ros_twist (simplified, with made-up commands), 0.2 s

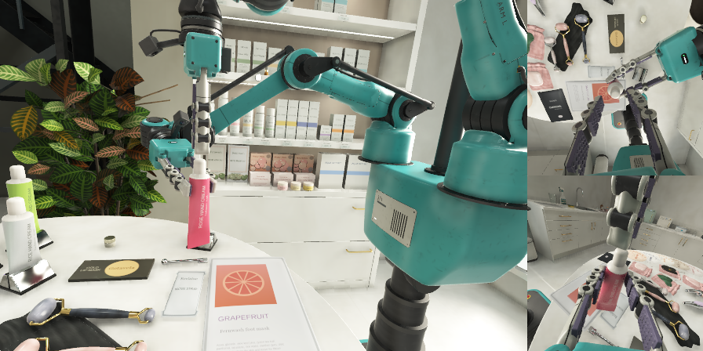R 622 145 177, -46 85 -26, 88 48 0, 37. L 616 154 259, 0 0 -100, 17 -99 0, 46. Camera 586 635 320, -17 -96 -24, -99 16 7

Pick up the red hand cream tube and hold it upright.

right_twist: {linear: {x: 0.000, y: 0.000, z: 0.000}, angular: {x: 0.00, y: 0.00, z: 0.00}}
right_gripper: {position: 0.027}
left_twist: {linear: {x: -0.002, y: 0.000, z: -0.078}, angular: {x: 0.00, y: 0.00, z: -0.02}}
left_gripper: {position: 0.041}
